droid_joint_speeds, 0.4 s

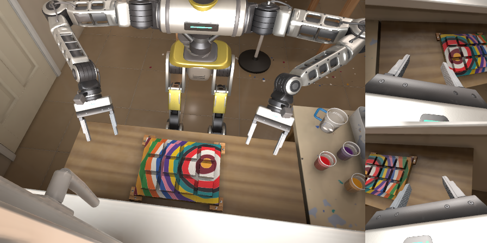R joints 112 86 -119 125 -113 41 27, 464 -306 935, 67 25 -71, 35 -94 1, 80. L joints 108 73 -117 131 -129 46 55, 460 224 934, 67 -24 -70, -34 -94 0, 80. Torso joints 361. Base. Camera 842 13 1643, -54 -6 -84, -10 100 -2

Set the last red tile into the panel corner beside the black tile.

done
